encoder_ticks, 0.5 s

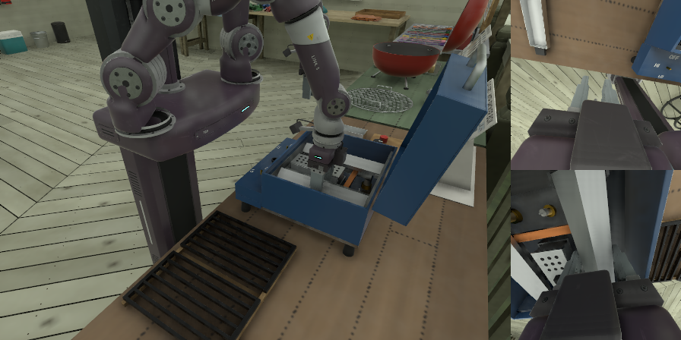R joints -32 39 21 94 1 25 31, 405 29 133, 1 1 -100, 1 -100 -1, 58. L joints 56 -6 43 118 0 25 -56, 201 397 217, 0 0 -100, 0 -100 0, 28. Torso joints 727. Base. Camera 590 -578 594, -44 70 -56, 85 53 0
1683,2488,2288,3118,2056,2338,2401,58,2686,1979,2542,3392,2052,2329,1408,28,727,0,0,2048

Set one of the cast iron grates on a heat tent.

1684,2492,2288,3115,2056,2338,2400,73,2686,1978,2541,3393,2052,2329,1408,28,727,0,0,2048
